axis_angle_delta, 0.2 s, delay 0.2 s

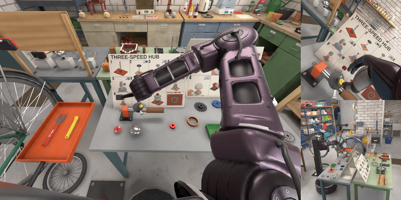R 488 -164 140, 8 -1 -100, 93 -37 8, 31, tips 14 17 105, 20 60 105, 6 61 105, -8 34 51, -18 33 47. Base. Head -27 47. Camera 122 -38 551, 61 -31 -73, -45 -89 0

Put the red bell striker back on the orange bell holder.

position: -1.1 4.7 0.2; rotation: -0.03 -0.60 0.80 18.2; gripper: 3.0; thumb: 0.0 0.0 0.0; index: 0.0 0.0 0.0; middle: 0.0 0.0 0.0; ring: 0.0 0.0 0.5; little: 0.1 -0.1 0.2
base: 0.0 0.0 0.0
